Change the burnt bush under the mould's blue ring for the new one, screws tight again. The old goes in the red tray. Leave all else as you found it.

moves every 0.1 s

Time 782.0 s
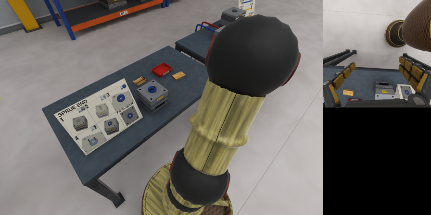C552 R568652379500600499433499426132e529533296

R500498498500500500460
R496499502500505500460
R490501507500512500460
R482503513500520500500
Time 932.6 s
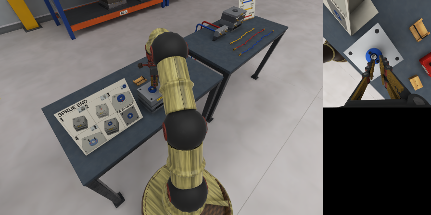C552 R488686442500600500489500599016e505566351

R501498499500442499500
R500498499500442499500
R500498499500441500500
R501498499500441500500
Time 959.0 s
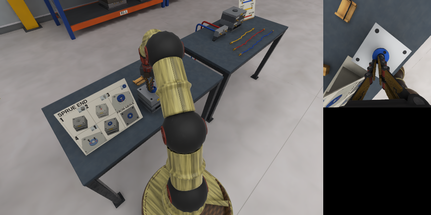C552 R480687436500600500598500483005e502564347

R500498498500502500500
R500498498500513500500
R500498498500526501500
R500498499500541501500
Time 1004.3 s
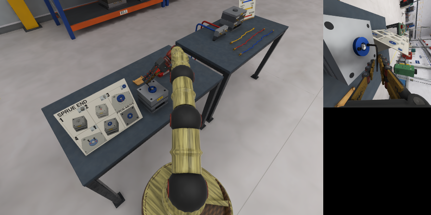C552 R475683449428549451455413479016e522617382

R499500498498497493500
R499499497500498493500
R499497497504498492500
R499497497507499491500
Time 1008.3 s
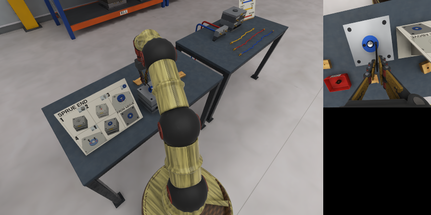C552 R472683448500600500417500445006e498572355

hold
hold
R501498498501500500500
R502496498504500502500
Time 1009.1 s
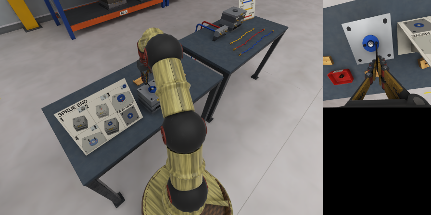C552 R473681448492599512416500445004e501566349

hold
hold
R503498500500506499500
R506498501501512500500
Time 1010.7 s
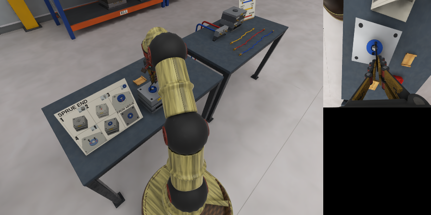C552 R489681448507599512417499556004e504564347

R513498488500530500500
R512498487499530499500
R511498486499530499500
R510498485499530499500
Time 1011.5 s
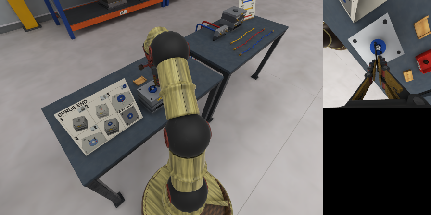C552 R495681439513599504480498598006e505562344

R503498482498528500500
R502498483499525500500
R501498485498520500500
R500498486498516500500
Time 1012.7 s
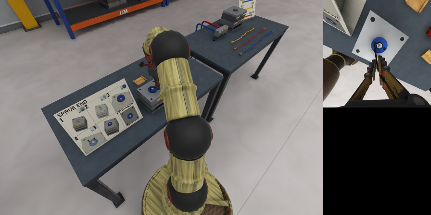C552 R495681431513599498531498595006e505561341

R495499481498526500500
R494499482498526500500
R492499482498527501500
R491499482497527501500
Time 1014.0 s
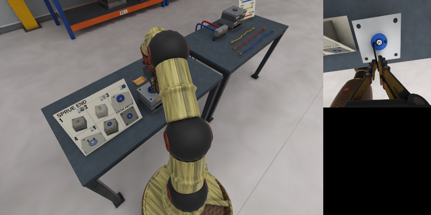C552 R489681425509599491581498559008e503560340

R498499495498493501500
R501499498498485501500
R504498501498482501500
R505498504499483501500
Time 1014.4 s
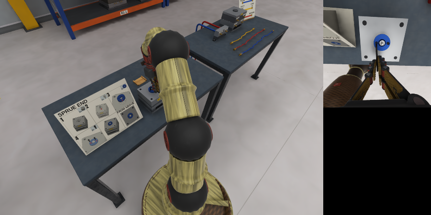C552 R492681426511599492567499574004e504560342

R505497503499488501500
R503496501
R501495499500499500500
R500494499
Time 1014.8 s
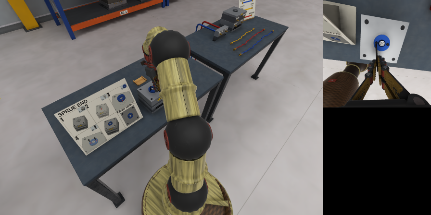C552 R493680427510599492561500579004e505561342

R501492500500496500500
R502492502500492500500
R503494506500485500500
R504497509501479500500
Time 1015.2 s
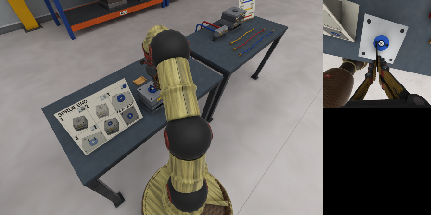C552 R493678430511599493549500587004e505560343

R506498512501472500500
R507498514501467499500
R505497517500463499500
R502498519500461500500
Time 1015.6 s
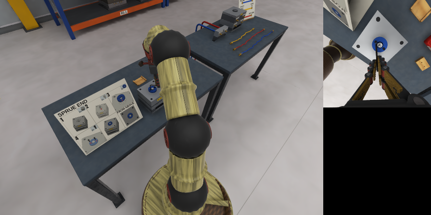C552 R495678435514599499510500600004e505561344

R499498519500460500500
R497498517501460500500
R495497517501460500500
R493497516501460500500
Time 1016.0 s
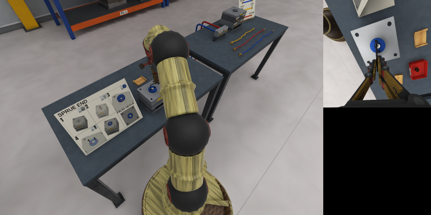C552 R494678444511599507448500586004e505563346

R490498515501460500500
R487498512501459500500
R486498510500460500500
R485497508500461500500
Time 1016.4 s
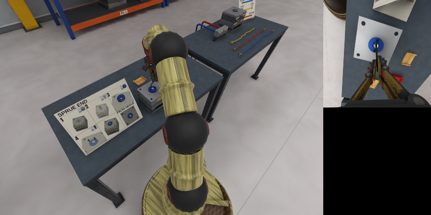C552 R490678449507599512413500550004e504564348

R484498506501460500500
R482498504501459500500
R482498500500459500500
R482497497500460500500
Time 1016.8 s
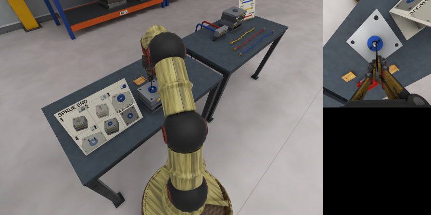C552 R482678451498599513401500488004e503565348

R483498494500460500500
R485498492501460500500
R486498490500460500500
R486498488500460500500
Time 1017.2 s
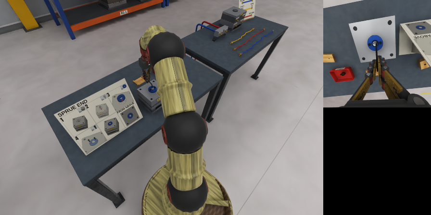C552 R475678449492599511423500436004e503564348

R488498486500459500500
R491498484500459500500
R494497483500460500500
R495498482500461500500
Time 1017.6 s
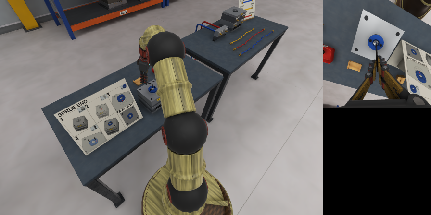C552 R472678443487599505470500405004e503564347

R498499480500460500500
R500499480500459500500
R504498480500460500500
R507498482500461499500
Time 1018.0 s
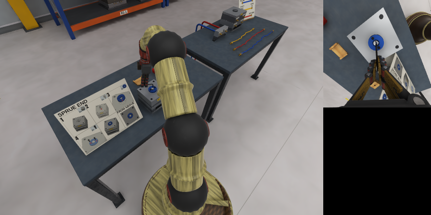C552 R472678435486599497526501403004e503562345

R509498483500462499500
R509498484500464499500
R510498486500467500500
R510498489500471500500
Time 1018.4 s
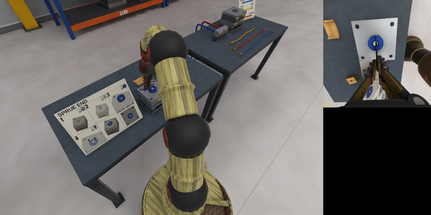C552 R476678430490599491569501427004e504561344

R510498492500476500500
R509498493500480499500
R506498494500484499500
R504498495500488500500
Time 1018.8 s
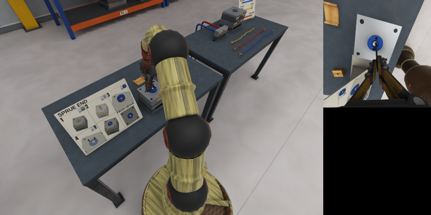C552 R479678427493599489586500449004e504561344

hold
R502498498500498500500
hold
hold
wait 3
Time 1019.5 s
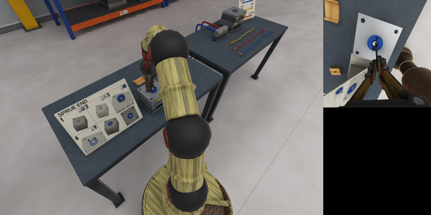C552 R479678427493599488587500452004e504561344

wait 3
R501499500
R502500502
R504500503
R504500504
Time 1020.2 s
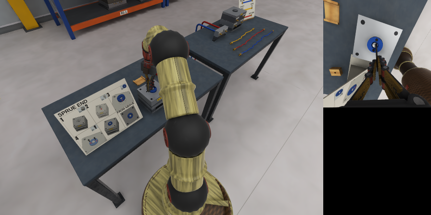C552 R480679428493599488587500451004e505562345

R504499503500500500500
R503500502
R502500501
R501501500
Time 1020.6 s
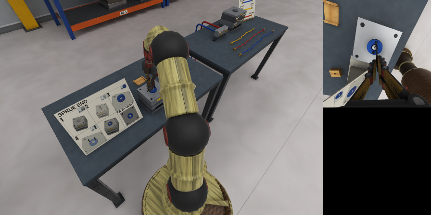C552 R481680430493599488587500452004e505563346

R500500499
R500500498
R500500498
hold
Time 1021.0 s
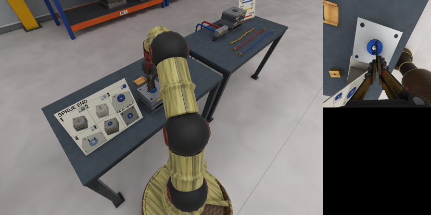C552 R481680430493599488587500451004e505563346

R500500499
hold
R500500498
R500499498
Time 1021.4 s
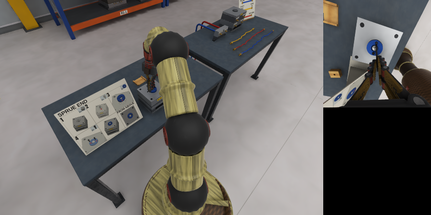C552 R481681430493599488587500451004e505563346

hold
R500499498
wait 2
R497499500499506500500
R494499502499513500500
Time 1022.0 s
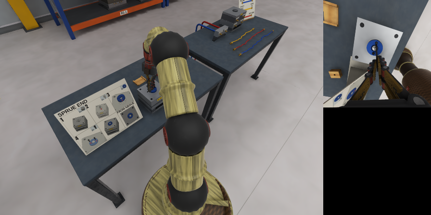C552 R481681430493599489587500451004e505563347

R492499504499520501500
R490499506500524501500
R490499508500527501500
R490499509500529501500
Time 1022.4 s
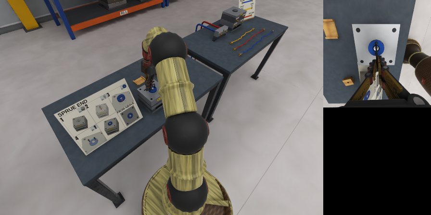C552 R478681433490599491566499425004e504564348

R492498510500529501500
R493498511500529501500
R494498512501529501500
R495498512501529501500
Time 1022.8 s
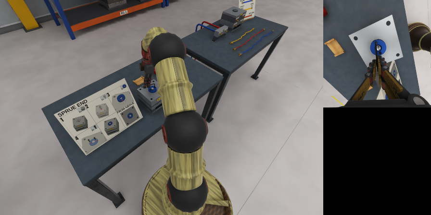C552 R475681437488599494536499407004e503566349

R497498513501529501500
R498498513501529501500
R500498514501529501500
R501498514501530501500
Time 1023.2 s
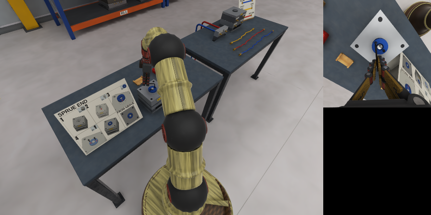C552 R474681443487599500494499400004e503567351

R503498514501530501500
R504498513501530500500
R506498513501530500500
R507498513501530500500
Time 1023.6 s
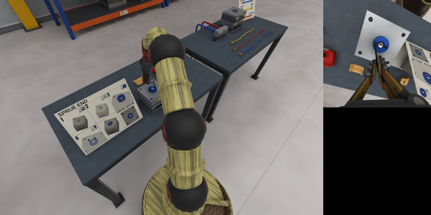C552 R475681449488599505456499410005e504568352

R509498513502530500500
R511498512502531500500
R512498511502531500500
R514498510501531500500
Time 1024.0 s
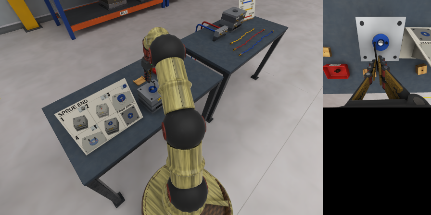C552 R479681453490599509425499434006e504568353

R515498509501531500500
R517498508501531499500
R518498507501531499500
R520498505501531499500
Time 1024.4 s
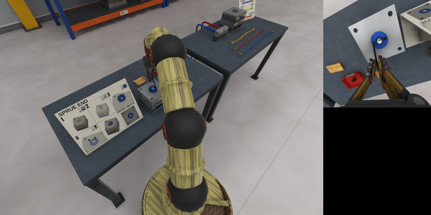C552 R482681456494599512407499464008e506568353

R521498503501531499500
R521498501500531498500
R522498499500530498500
R522498497500530498500
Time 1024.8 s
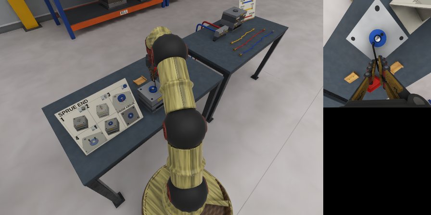C552 R489681457499599514400498507008e507568352

R521499495500528498500
R520499494499525499500
R518499493499521499500
R516499493499517498500
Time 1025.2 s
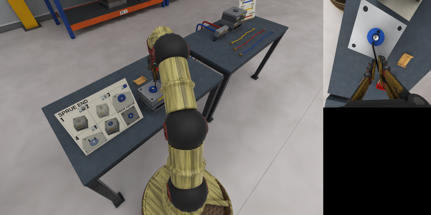C552 R493681456503599514406498535009e508567351

R513499493499511498500
hold
R510499494499504498500
hold
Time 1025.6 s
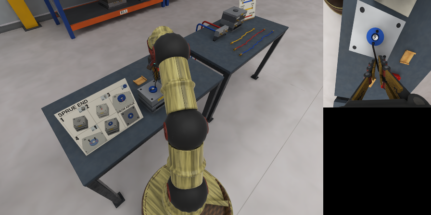C552 R494681455504599513410497544009e508567351

hold
R504499496499492498500
R499498498499482498500
R495498499499478498500
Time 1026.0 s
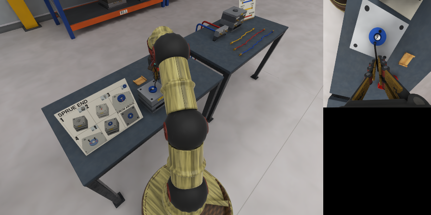C552 R494681455504599514407498536006e508567351

R491498500499480498511
R493498500500487499500
hold
R499498499500499500500
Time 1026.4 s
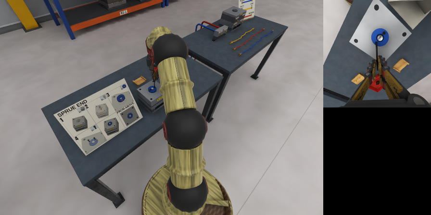C552 R490681456502599514401500514010e506568352

R500498498
hold
hold
R500499499498500500500
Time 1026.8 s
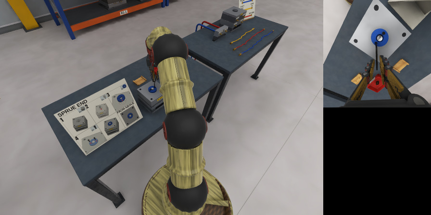C552 R490681456502599513401500514017e506568353

R500500499495500500500
R501501501493500501500
R501502501493500502500
R501501500494500504500
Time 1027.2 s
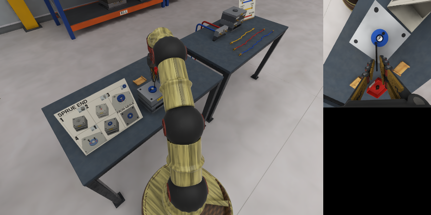C552 R490682457500600504401499514017e506572357

R501500499495500505500
R502498498497500508500
R502498498499500511500
R502497498500500514500
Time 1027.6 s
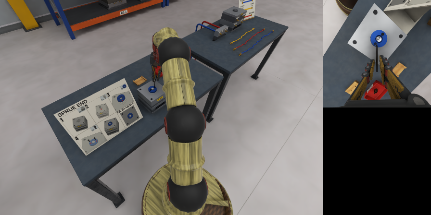C552 R491683457487599500402488514017e509574359

R502498498500500515500
R502498499500500516500
R502499499500501517500
R502499498500501517500
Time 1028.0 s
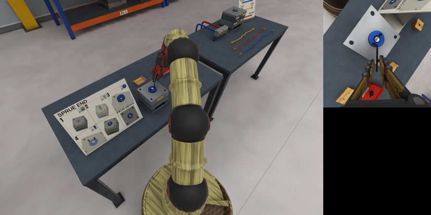C552 R491683457468595500406469514017e516575360

R502499498500501517500
R502498498500501517500
R502499498500501517500
R502500498500501517500
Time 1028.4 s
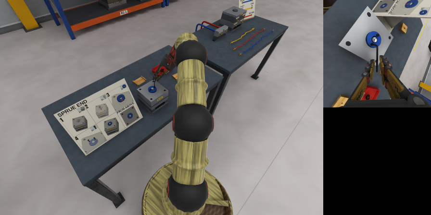C552 R491683457445583501418445516017e524578361

R501500498500501517500
R502499499500502515500
R502498498500502514500
R501499498500501513500
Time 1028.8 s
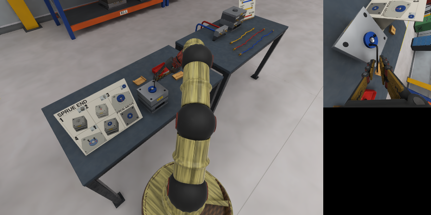C552 R492683457428570502432429518017e530582363

R501499498500501512500
R500499498500501511500
R500499498501501510500
R501499498501501508500
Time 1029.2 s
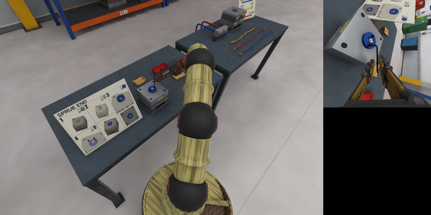C552 R492684457419559504443420518017e533587365

R501498499500501507500
R500498498500501507500
R500499498500501506500
R500499498500501504500
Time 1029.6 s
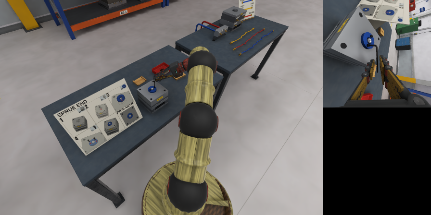C552 R492684457414551505450415519017e536590366

R501498498500500503500
hold
hold
R500498499
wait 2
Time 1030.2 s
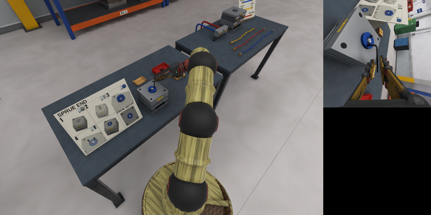C552 R492684457413550505452414519017e536591367

hold
hold
R500498498
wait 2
R500498498500501501500
R499498497500502501483
R500498497500502500500
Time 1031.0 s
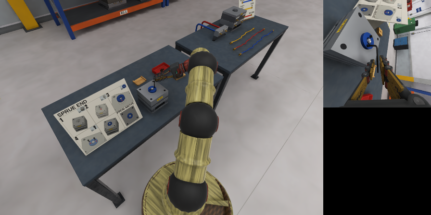C552 R492684457413549506453414520017e536591366

hold
hold
hold
hold
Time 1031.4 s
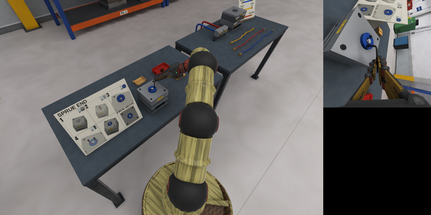C552 R492684457413549506453414520005e536590366

hold
hold
hold
R500496498503500500500
R501495496507500499500
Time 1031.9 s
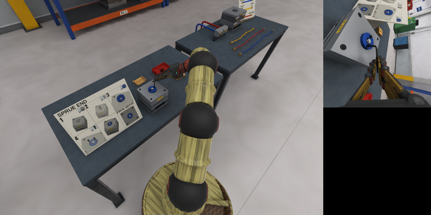C552 R492683456413549507453414518005e536590366

R501494496508501499500
R500494496508500499500
R500495496506499499500
R500495497505500499500
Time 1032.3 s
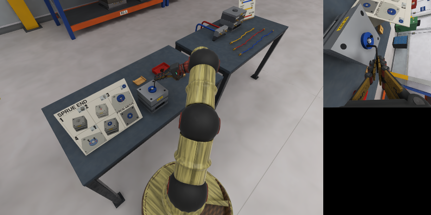C552 R492682455414550513451413510005e536586363

R500497497503500499500
hold
hold
R500496498
